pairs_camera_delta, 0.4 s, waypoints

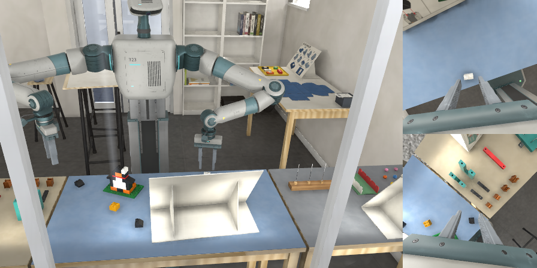R -624 102 1390, -3 89 46, -63 -37 68, 52. L 27 160 1634, -4 89 45, -99 -8 7, 52. Base. Camera 934, 3 -89 -45

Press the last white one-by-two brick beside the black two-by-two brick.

R: position x=+0 y=+0 z=+0 | L: position x=+2 y=+2 z=+2 rotation rx=+0.0 ry=+1.6 rz=+0.7 | base forward=+0 left=+0 turn_left=+0.0
